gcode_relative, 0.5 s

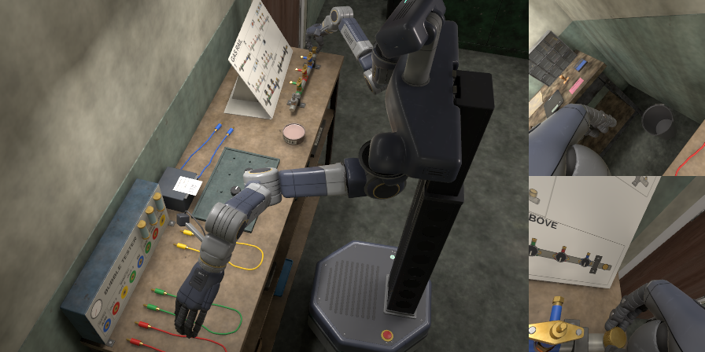R 377 -700 62, 0 0 -100, 83 -56 1, 14, tips 11 31 123, 23 57 125, 6 63 126, -10 42 56, -22 42 51. L 452 609 341, 0 0 -100, -41 -91 1, 96, tips 15 12 123, 21 -106 124, 4 -106 125, -13 -107 122, -28 -104 102. Base. Camera 167 1071 1428, 16 -61 -78, -98 -21 -3

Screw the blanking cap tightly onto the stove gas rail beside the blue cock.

T1 G91 G1 X-1.7 Y1.1 Z0.7 A0.2 B-0.4 C-25.7 S0.5
T1 M100 (thumb) 1.7 -1.1 1.2
T1 M100 (middle) -0.8 -3.2 -2.3
T2 G91 G1 X0.3 Y0.2 Z-0.2
M100 (base) 0.2 0.0 0.0
